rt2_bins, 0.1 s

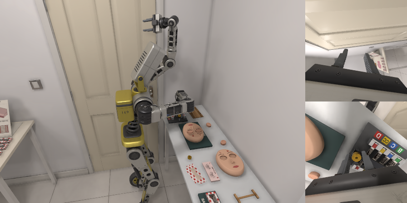R 377 137 64, 0 0 -100, -69 73 0, 34. L 128 241 785, -81 57 -15, -6 -33 -94, 50. Base. Camera -30 -1093 960, 12 85 -51, 99 -16 -3

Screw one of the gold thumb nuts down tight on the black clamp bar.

0 128 128 128 128 128 132 176 128 128 128 128 128 128 139 128 128 128
